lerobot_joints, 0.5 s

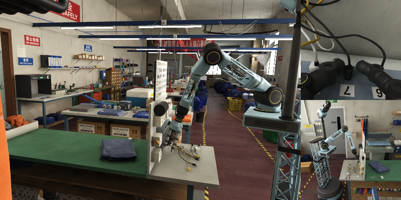R joints -45 55 -32 116 -76 -25 -5, 678 211 133, 29 12 -95, -39 92 0, 18, tips 0 -22 176, 30 123 158, 0 19 178, -30 123 158. Torso joints 710. Base. Camera 7 1655 702, 50 -85 -15, -86 -51 3
{"j1.pos": -44.9, "j2.pos": 54.5, "j3.pos": -32.3, "j4.pos": 116.3, "j5.pos": -75.5, "j6.pos": -24.7, "j7.pos": -5.2, "grip.pos": 12, "thumb_x.pos": 0.0, "thumb_y.pos": -22.1, "thumb_z.pos": 176.2, "index_x.pos": 30.3, "index_y.pos": 123.4, "index_z.pos": 157.9, "middle_x.pos": 0.0, "middle_y.pos": 18.9, "middle_z.pos": 178.1, "ring_x.pos": -30.3, "ring_y.pos": 123.1, "ring_z.pos": 158.2, "t1.pos": 709.5, "forward.pos": 0.0, "left.pos": 0.0, "turn_left.pos": 0.0}

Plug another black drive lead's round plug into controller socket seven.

{"j1.pos": -45.2, "j2.pos": 54.4, "j3.pos": -32.5, "j4.pos": 117.0, "j5.pos": -74.4, "j6.pos": -24.9, "j7.pos": -6.4, "grip.pos": 14, "thumb_x.pos": 0.0, "thumb_y.pos": -23.4, "thumb_z.pos": 175.4, "index_x.pos": 30.3, "index_y.pos": 124.6, "index_z.pos": 156.7, "middle_x.pos": 0.0, "middle_y.pos": 20.6, "middle_z.pos": 178.2, "ring_x.pos": -30.3, "ring_y.pos": 123.8, "ring_z.pos": 157.5, "t1.pos": 709.5, "forward.pos": -0.2, "left.pos": 0.0, "turn_left.pos": 0.0}
